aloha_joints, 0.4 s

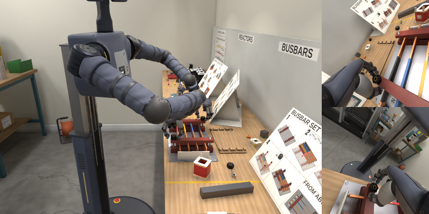R joints 64 16 -89 87 101 -94 -107, 363 -18 940, 0 0 -100, -100 2 0, 36, tips 15 22 124, 24 72 125, 6 73 125, -10 41 66, -21 40 59. L joints 52 66 -80 116 40 -45 44, 478 241 938, -1 0 -100, -93 38 1, 36, tips 15 -21 124, 23 -72 125, 7 -72 125, -10 -40 66, -21 -39 59. Torso joints 819. Base. Camera 559 -986 1464, -24 90 -36, 97 25 -1
[0.905, 1.144, -1.402, 2.019, 0.691, -0.779, 0.761, 0.37, 0.015, -0.021, 0.124, 0.023, -0.072, 0.125, 0.007, -0.072, 0.125, -0.010, -0.040, 0.066, -0.021, -0.039, 0.059, 1.123, 0.271, -1.551, 1.523, 1.767, -1.636, -1.864, 0.37, 0.015, 0.022, 0.124, 0.024, 0.072, 0.125, 0.006, 0.073, 0.125, -0.010, 0.041, 0.066, -0.021, 0.040, 0.059, 0.819, 0.000, 0.000, 0.000]

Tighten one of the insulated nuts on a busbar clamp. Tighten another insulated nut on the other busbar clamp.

[0.777, 1.020, -1.275, 2.090, 0.394, -1.240, 1.369, 0.38, 0.015, -0.021, 0.124, 0.023, -0.072, 0.125, 0.007, -0.072, 0.125, -0.010, -0.040, 0.066, -0.021, -0.039, 0.060, 1.143, 0.212, -1.584, 1.492, 1.743, -1.717, -1.993, 0.38, 0.015, 0.022, 0.124, 0.024, 0.072, 0.125, 0.006, 0.073, 0.125, -0.010, 0.041, 0.066, -0.022, 0.040, 0.059, 0.819, 0.000, 0.000, 0.000]
